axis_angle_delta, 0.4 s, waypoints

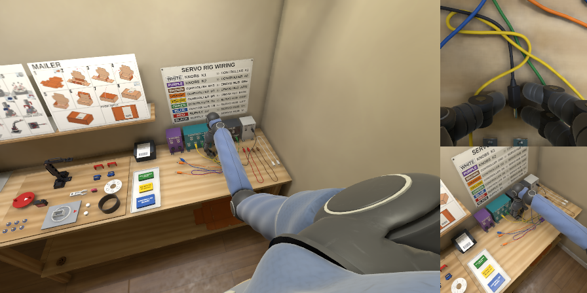R 867 -496 26, 1 0 -100, 37 93 0, 19, tips 0 -21 177, 15 20 178, -15 20 178. Base. Head -34 45. Camera 125 -52 944, 59 -39 -71, -55 -83 0

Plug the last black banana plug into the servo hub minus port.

position: -0.2 0.1 -0.1; rotation: 0.02 0.03 1.00 5.2; thumb: 0.0 0.0 0.0; index: 0.0 0.0 0.0; middle: 0.0 0.0 0.0
head: 0.1 0.0
